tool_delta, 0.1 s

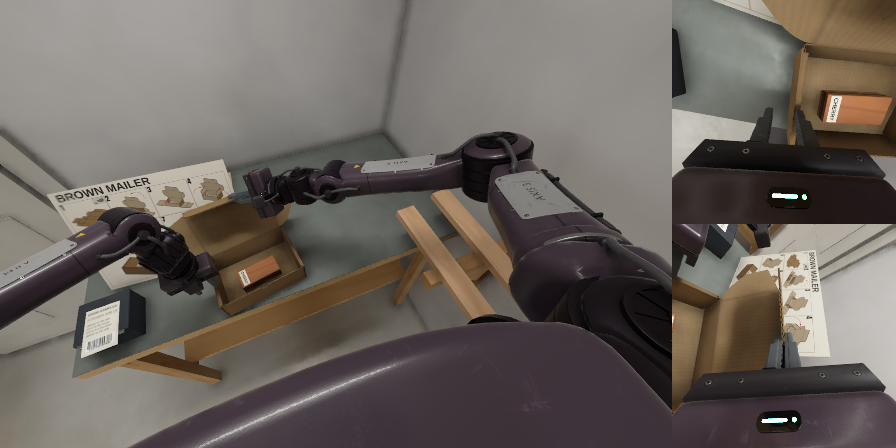R -258 495 435, -91 38 17, -27 -84 47, 2. L -342 645 259, -3 100 7, 87 -1 49, 32. Base. Head -20 54. Camera 735, 0 81 58, 100 0 0

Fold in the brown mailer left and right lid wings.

R493494505494500493498 L499499506501500500501 B500500500
